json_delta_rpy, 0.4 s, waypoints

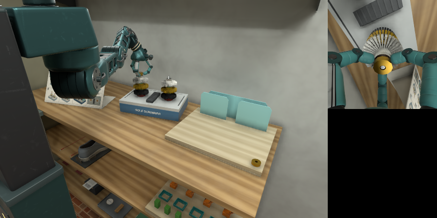R 645 277 1004, 0 0 -100, -81 59 0, 34, tips 0 -25 136, 22 13 135, -22 13 135. Base. Camera -215 -488 1366, 73 51 -45, 57 -82 0

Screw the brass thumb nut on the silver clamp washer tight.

{"arm": {"position": {"x": -0.2, "y": -0.1, "z": 0.0}, "rotation": {"roll": -0.1, "pitch": 0.1, "yaw": 0.2}, "grip": 0.26, "thumb": {"thumb_x": 0.0, "thumb_y": -2.3, "thumb_z": 1.0}, "index": {"index_x": 1.9, "index_y": 1.5, "index_z": 1.2}, "middle": {"middle_x": -1.6, "middle_y": 1.4, "middle_z": 0.4}}, "base": {"forward": 0.2, "left": 0.0, "turn_left": 0.0}}
